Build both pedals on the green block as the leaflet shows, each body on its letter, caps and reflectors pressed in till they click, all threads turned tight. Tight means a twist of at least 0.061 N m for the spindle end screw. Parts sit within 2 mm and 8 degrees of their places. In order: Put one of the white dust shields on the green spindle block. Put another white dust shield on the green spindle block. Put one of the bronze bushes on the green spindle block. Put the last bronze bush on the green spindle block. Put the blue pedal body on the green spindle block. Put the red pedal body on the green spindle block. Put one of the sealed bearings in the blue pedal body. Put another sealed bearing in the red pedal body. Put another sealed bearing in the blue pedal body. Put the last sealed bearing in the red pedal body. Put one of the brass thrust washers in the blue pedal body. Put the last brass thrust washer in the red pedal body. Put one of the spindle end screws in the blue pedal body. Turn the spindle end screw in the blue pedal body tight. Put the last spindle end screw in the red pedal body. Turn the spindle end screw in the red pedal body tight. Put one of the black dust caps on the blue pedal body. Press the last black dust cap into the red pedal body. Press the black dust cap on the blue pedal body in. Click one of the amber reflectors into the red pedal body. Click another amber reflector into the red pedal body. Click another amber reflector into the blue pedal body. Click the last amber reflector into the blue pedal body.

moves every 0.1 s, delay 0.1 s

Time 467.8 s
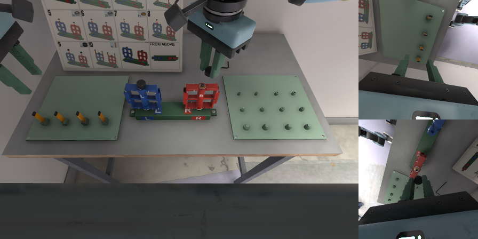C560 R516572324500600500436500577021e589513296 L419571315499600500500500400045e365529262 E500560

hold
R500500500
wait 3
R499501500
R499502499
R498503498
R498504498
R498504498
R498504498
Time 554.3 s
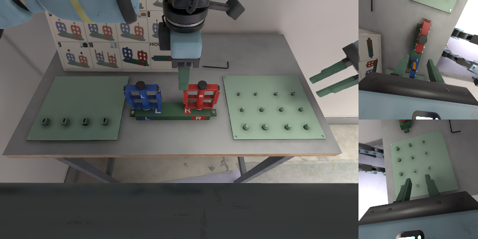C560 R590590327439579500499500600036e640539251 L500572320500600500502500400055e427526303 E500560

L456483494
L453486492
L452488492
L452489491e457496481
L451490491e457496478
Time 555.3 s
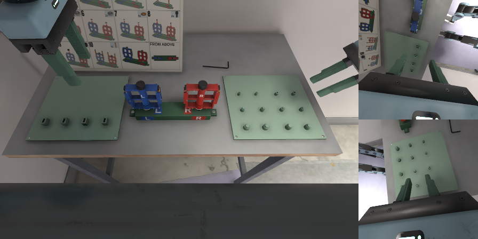C560 R590590327439579500499500600036e640539251 L450558312500600501502501400060e384523283 E500560

L485497497
L494499499
hold
hold
hold
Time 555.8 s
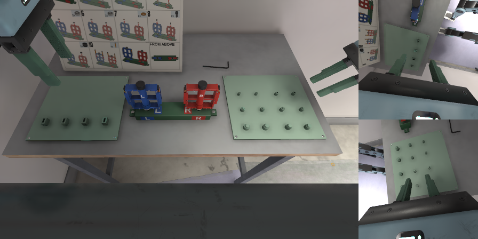C560 R590590327439579500499500600036e640539251 L445557310500600500502500400060e378524278 E500560

hold
hold
hold
hold
hold
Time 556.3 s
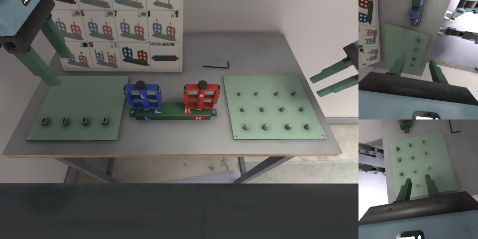C560 R590590327439579500499500600036e640539251 L445557311500600500502500400060e378524279 E500560

done
